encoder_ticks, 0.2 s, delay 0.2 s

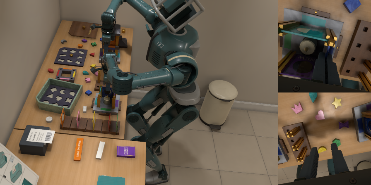R joints 111 52 -104 124 -78 86 80, 365 -188 194, 0 0 -100, -17 -99 0, 26. L joints 97 23 -107 113 90 -75 79, 367 45 95, 0 0 -100, -18 -98 0, 2. Torso joints 338. Base. Camera 509 1291 1223, -19 -72 -67, -98 15 12
3307,2641,869,3459,1160,3021,2956,26,3149,2312,833,3334,3075,1198,2942,2,338,0,0,2048

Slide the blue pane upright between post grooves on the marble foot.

3308,2641,869,3459,1160,3021,2956,26,3149,2312,833,3334,3075,1198,2942,21,338,0,0,2048
